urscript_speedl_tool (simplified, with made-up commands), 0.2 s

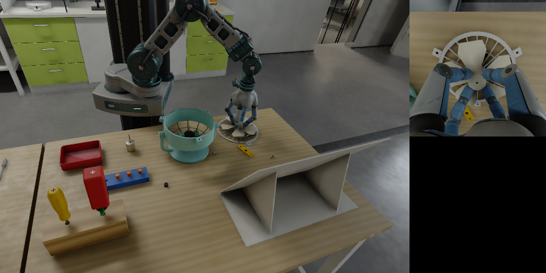R 198 606 874, 0 100 0, 91 0 -41, 33, tips 0 -27 157, 25 0 157, 0 25 158, -26 0 158. Base. Camera 654, 5 62 78, 100 -8 0

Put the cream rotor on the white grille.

speedl(in_tool([0.000, 0.000, 0.000, 0.00, 0.00, 0.00]), a=5)
rq_move(182)
set_thumb([0.000, -0.025, 0.000])
set_index([0.029, 0.000, 0.000])
set_middle([0.000, 0.035, -0.002])
set_ring([-0.030, 0.000, -0.001])
set_base([0.000, 0.000, 0.00])
